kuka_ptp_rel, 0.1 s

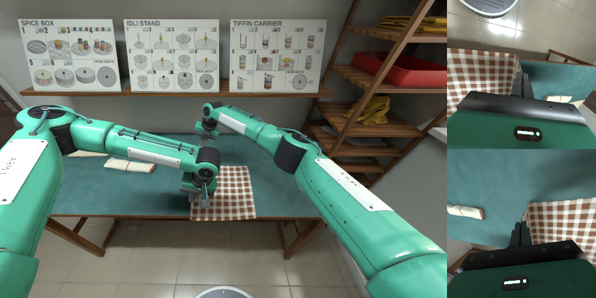R joints 79 -4 -80 41 88 -75 -138, 745 112 947, 0 34 -94, 0 -94 -34, 2. L joints 94 25 -109 118 86 -93 94, 447 114 947, 1 33 -94, -1 94 33, 2. Torso joints 673. Base. Head 0 42. Camera 141 1 1471, 74 0 -67, 0 -100 0

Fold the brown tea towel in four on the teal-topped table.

R: GRIP(0.0)
L: GRIP(0.3)
